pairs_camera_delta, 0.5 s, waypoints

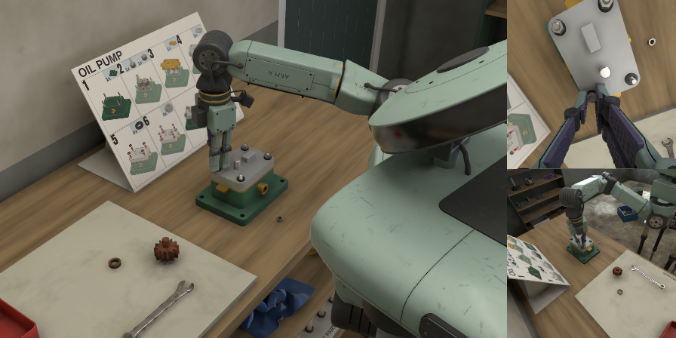R -78 -19 1313, -1 82 57, 50 50 -70, 11. Base. Camera 848, 1 -82 -57

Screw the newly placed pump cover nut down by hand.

position x=+0 y=+0 z=+0 rotation rx=-0.2 ry=+17.6 rz=+12.3 grip=+15 | base forward=+0 left=+0 turn_left=+0.0
